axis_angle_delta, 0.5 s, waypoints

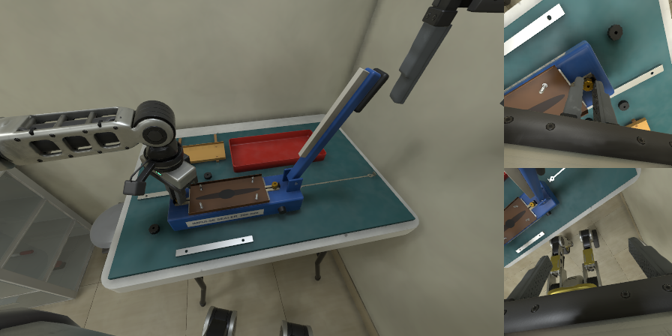R 358 -184 397, 0 0 -100, 0 -100 0, 110. L 355 236 105, -3 10 -99, 39 92 8, 15. Base. Head 9 47. Camera 119 13 495, 67 11 -73, 16 -99 0

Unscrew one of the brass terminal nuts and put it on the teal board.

left position: 0.0 0.0 0.0; rotation: 0.03 -0.10 0.99 42.4; gripper: 0.0
base: 0.0 0.0 0.0
head: -0.1 -0.1
